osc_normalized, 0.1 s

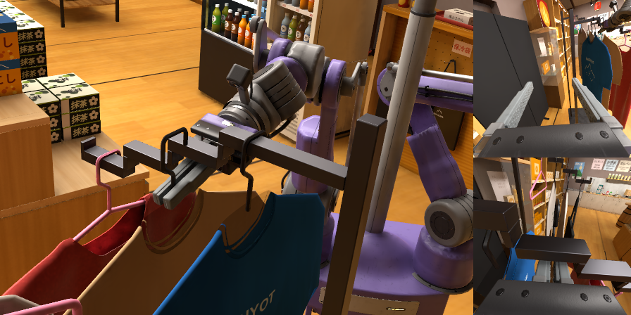R 664 -368 1419, 86 -43 -28, -45 -89 0, 5. L 339 190 1345, 91 -42 -7, -42 -90 -8, 80. Camera 1273 -231 1797, -88 -9 -46, -14 99 8

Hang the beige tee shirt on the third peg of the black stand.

[0.000, 0.000, 0.000, 0.000, 0.000, 0.000, 1.00, 0.000, 0.000, 0.000, 0.000, 0.000, 0.000, -1.00]
